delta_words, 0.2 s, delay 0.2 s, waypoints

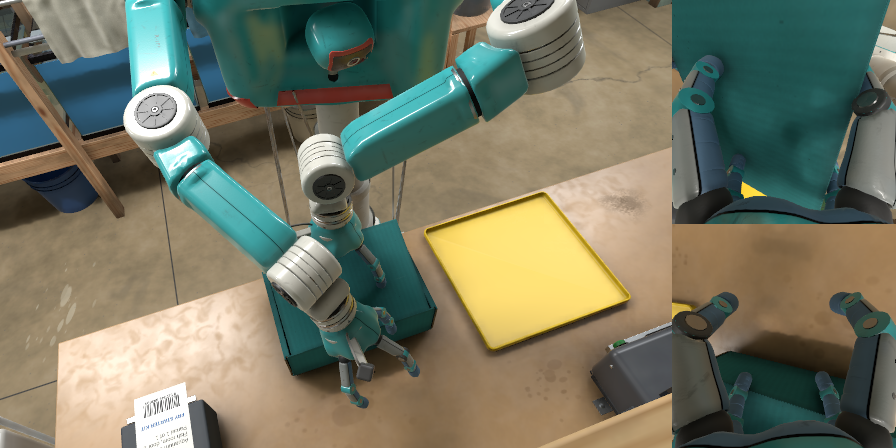R 16 670 238, 40 89 -21, -82 45 34, 103, tips 0 -59 123, 58 0 123, 0 58 123, -59 0 123. L -36 646 388, 3 99 -10, -89 7 45, 126, tips 0 69 123, 71 0 123, 0 -71 123, -70 0 123. Base. Camera 753, -5 80 59, 100 7 0

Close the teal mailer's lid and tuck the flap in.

R down 1 near 1 tipaway 0 open 2i500500500m500503500r499500500 L left 2 down 6 away 8 tipaway 5 tipleft 2 close 13t500497501i496500501m500507501r500500500 B500500501
